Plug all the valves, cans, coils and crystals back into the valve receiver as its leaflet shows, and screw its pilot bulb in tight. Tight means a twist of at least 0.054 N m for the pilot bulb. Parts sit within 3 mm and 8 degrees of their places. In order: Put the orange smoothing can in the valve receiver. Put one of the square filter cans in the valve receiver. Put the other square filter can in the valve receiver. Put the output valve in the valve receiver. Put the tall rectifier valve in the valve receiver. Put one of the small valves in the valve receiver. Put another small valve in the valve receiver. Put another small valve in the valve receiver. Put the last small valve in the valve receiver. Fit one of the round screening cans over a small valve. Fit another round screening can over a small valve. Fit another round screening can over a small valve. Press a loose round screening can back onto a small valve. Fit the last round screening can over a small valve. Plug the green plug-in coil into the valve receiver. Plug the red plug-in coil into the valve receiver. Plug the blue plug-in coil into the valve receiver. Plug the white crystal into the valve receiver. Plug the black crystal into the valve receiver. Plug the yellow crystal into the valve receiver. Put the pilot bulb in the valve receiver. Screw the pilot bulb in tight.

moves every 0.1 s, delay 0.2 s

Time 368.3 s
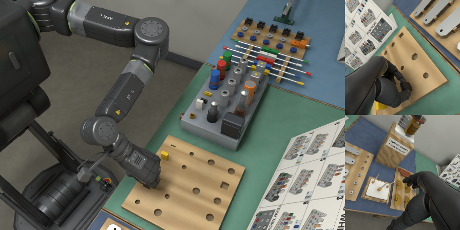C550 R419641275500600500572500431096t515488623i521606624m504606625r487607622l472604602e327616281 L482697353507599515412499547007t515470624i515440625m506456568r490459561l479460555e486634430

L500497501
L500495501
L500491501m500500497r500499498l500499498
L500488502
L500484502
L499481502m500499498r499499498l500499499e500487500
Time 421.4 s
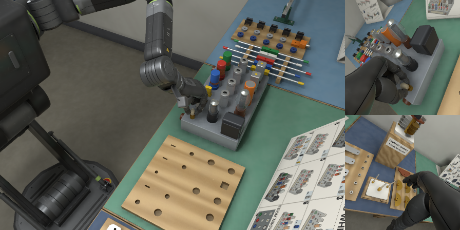C550 R419641275500600500572500431096t515488623i521606624m504606625r487607622l472604602e326616281 L515684407500600500411500455000t508464625i524446625m506456572r490458564l478459557e487612470

Lt496501499
Lt500504500i500495500
Lt507506500i494494500
Lt511506500i489494500
Lt512504500i490496500
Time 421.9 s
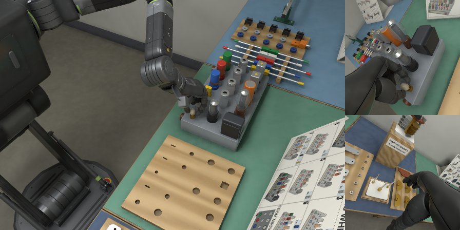C550 R419641276500600500572500431096t515488623i521606624m504606625r487607622l472604602e326616281 L515685407500600500411500454004t506467624i525441626m506456572r490458564l478459557e487612471

Lt507498499i494502499
Lt503492498i499508498
Lt501487497i502513497
Lt498489498i502512498
hold
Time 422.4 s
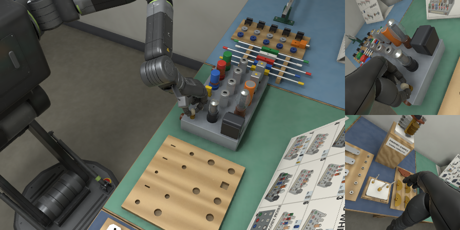C550 R419641276500600500572500431096t515488623i521606624m504606625r487607622l472604602e326616281 L515685407500600500411500455003t517467624i516442625m506456572r490458564l478459557e487612471

Lt498490498i502510497
Lt498489497i503511496
Lt498488497
Lt498487497i503511496
Lt498487497
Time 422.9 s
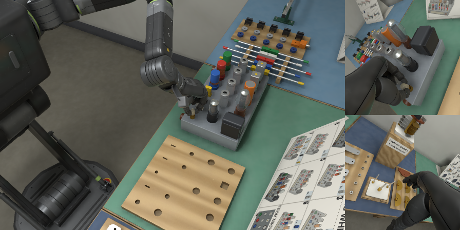C550 R419641276500600500572500431096t515488623i521606624m504606625r487607622l472604602e326616281 L515684407500600500411500455002t513466624i519443625m506456572r490458564l478459557e487612471

Lt499487497i502511496
Lt500487497
Lt497497500i503502500
Lt495499500i503498501
Lt495501499i504497500
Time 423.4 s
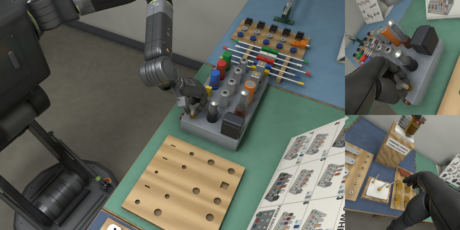C550 R419641275500600500572500431096t515488623i521606624m504606625r487607622l472604602e326616281 L515684407500600500411500455000t508464625i524446625m506456572r490458564l478459557e487612470

Lt498502499i501496500
Lt504505500i496494500
Lt510506500i491494500
Lt512505500i489495500
Lt509500500i493500500
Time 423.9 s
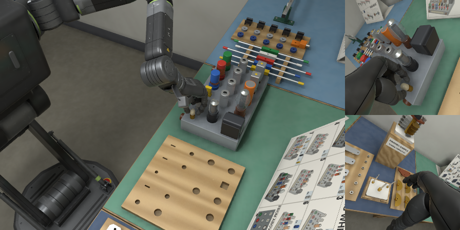C550 R419641276500600500572500431096t515488623i521606624m504606625r487607622l472604602e326616281 L515685407500600500411500454006t508468624i523440625m506456572r490458564l478459557e487612471

Lt505494499i497506499
Lt502489498i501512498
Lt501488497i502513497
Lt498490497
Lt497490498
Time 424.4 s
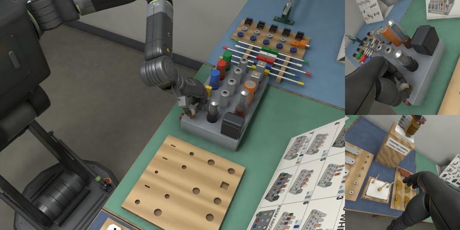C550 R419641276500600500572500431096t515488623i521606624m504606625r487607622l472604602e326616281 L515684407500600500411500455003t517467624i516442625m506456572r490458564l478459557e487612471

Lt497489497i502511496
Li503511496
Lt498488497i503511496
Lt498487497i503511496
Li502511497
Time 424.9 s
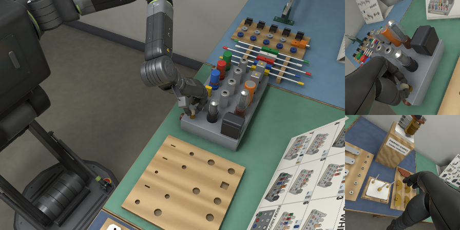C550 R419641276500600500572500431096t515488623i521606624m504606625r487607622l472604602e326616281 L515684407500600500411500455002t513466624i519443625m506456572r490458564l478459557e487612470

Lt500487498i501511497
Lt501487498i500511497
Lt496498500i503500500
Lt495500499i505497500
Lt496501499i503496500
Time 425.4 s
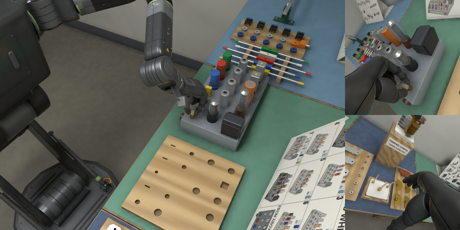C550 R419641275500600500572500431096t515488623i521606624m504606625r487607622l472604602e326616281 L515684407500600500411500455000t508464625i525447626m506456572r490458564l478459557e487612470

Lt501504499i499494500
L500500501t507506500i492494500
Lt512506500i489495500
Lt511502500i491498500
Lt507497499i496503499
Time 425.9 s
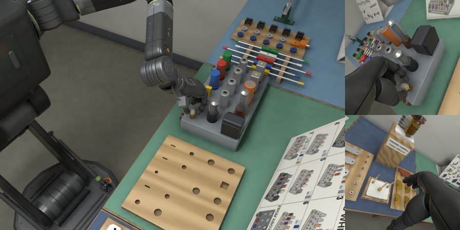C550 R419641276500600500572500431096t515488623i521606624m504606625r487607622l472604602e326616281 L515685407500600500411500455007t511470624i520439626m506456572r490458564l478459557e487612471

Lt502491498i499509498
Lt500487497i501513497
Lt498489498
Li502510497
Lt497490498i502510497
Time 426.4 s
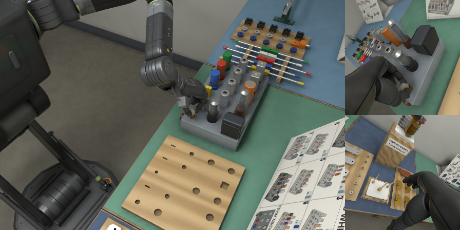C550 R419641276500600500572500431096t515488623i521606624m504606625r487607622l472604602e326616281 L515685407500600500411500455002t517467624i516442625m506456572r490458564l478459557e487612471

Lt497489497i503511496
hold
Lt498488497i503511496
Li503511497
Lt499487497
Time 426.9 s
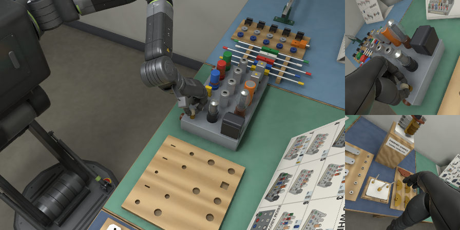C550 R419641275500600500572500431096t515488623i521606624m504606625r487607622l472604602e326616281 L515685407500600500411500455002t513466624i519443625m506456572r490458564l478459557e487612470

Li501511497
Lt496498500i502500500
Lt495501500i503497500
Lt495502500i503496500
Lt499503499i500496499
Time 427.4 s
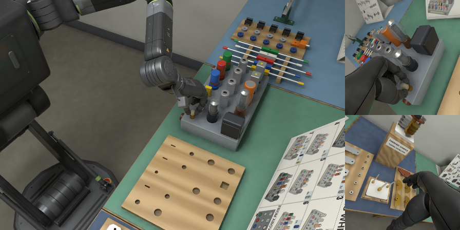C550 R419641275500600500572500431096t515488623i521606624m504606625r487607622l472604602e326616281 L515685407500600500411500455001t508466625i524444626m506456572r490458564l478459557e487612471

Lt505504500i496495500
Lt510504500i492496500
Lt510503500i491497501
Lt507498499i495502500
Lt503493498i499508498
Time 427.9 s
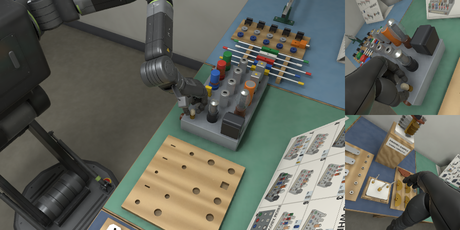C550 R419641276500600500572500431096t515488623i521606624m504606625r487607622l472604602e326616281 L515685407500600500411500454009t514471625i518437626m506456572r490458564l478459557e487612471

Lt501488498i501513497
Lt498488498i502512497
hold
hold
Lt498490497
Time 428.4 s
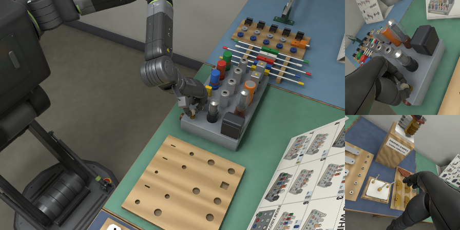C550 R419641276500600500572500431096t515488623i521606624m504606625r487607622l472604602e326616281 L515685407500600500411500455002t516466624i517442626m506456572r490458564l478459557e487612471

hold
hold
Li502511496
Lt498489497
hold
